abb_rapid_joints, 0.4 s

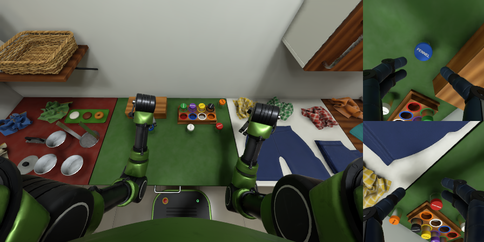R joints 14 2 136 -16 -95 -160, 461 -339 952, 10 0 -99, -76 64 -8, 59, tips 0 -39 146, 12 37 147, -12 37 147. L joints -12 9 122 -25 -97 -150, 517 178 921, 1 0 -100, 88 48 0, 55, tips 0 37 145, 12 -35 146, -12 -35 146. Torso joints 573. Base. Head 0 57. Camera 102 0 1565, 54 0 -84, 0 -100 0
T_ROB_R: MoveAbsJ [13.5,2.2,135.5,-15.5,-95.0,-159.7], vmax, fine, tool0;
T_ROB_R: g_MoveTo 59.0;
T_ROB_R: Set_thumb [0.0,-39.0,146.0];
T_ROB_R: Set_index [11.5,37.2,146.7];
T_ROB_R: Set_middle [-11.5,37.0,146.8];
T_ROB_L: MoveAbsJ [-11.6,8.8,121.8,-24.7,-96.8,-150.2], vmax, fine, tool0;
T_ROB_L: g_MoveTo 54.9;
T_ROB_L: Set_thumb [0.0,36.8,145.1];
T_ROB_L: Set_index [11.5,-35.1,146.4];
T_ROB_L: Set_middle [-11.5,-35.4,146.4];
Set_torso [573.0];
Set_base [0.0,0.0,0.0];
Set_head [0.1,57.4];

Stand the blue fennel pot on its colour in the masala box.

T_ROB_R: g_MoveTo 59.7;
T_ROB_R: Set_thumb [0.0,-38.8,146.0];
T_ROB_R: Set_index [11.5,36.8,146.4];
T_ROB_R: Set_middle [-11.5,37.1,146.8];
T_ROB_L: MoveAbsJ [-10.3,6.0,122.1,-24.8,-94.8,-148.9], vmax, fine, tool0;
T_ROB_L: g_MoveTo 55.2;
T_ROB_L: Set_thumb [0.0,37.0,145.1];
T_ROB_L: Set_index [11.5,-35.2,146.4];
T_ROB_L: Set_middle [-11.5,-35.7,146.4];
